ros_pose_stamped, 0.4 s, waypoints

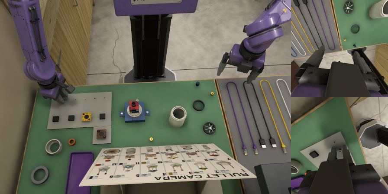R 411 -406 23, 0 0 -100, -96 27 0, 23. L 441 252 174, 0 0 -100, -39 -92 0, 94. Base. Camera 833 -86 796, -46 3 -89, 6 100 0
right_pose: {position: {x: 0.4115, y: -0.4061, z: 0.0232}, orientation: {x: 0.604, y: -0.797, z: 0.000, w: 0.001}}
right_gripper: {position: 0.0228}
left_pose: {position: {x: 0.4407, y: 0.2521, z: 0.1741}, orientation: {x: -0.980, y: 0.197, z: -0.001, w: 0.002}}
left_gripper: {position: 0.0940}
base: {forward: 0.0000, left: 0.0000, turn_left: 0.000}

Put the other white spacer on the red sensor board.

right_pose: {position: {x: 0.4112, y: -0.4057, z: 0.0228}, orientation: {x: 0.604, y: -0.797, z: 0.000, w: 0.001}}
right_gripper: {position: 0.0068}
left_pose: {position: {x: 0.4408, y: 0.2521, z: 0.1745}, orientation: {x: -0.980, y: 0.197, z: -0.001, w: 0.002}}
base: {forward: -0.0001, left: 0.0000, turn_left: 0.000}
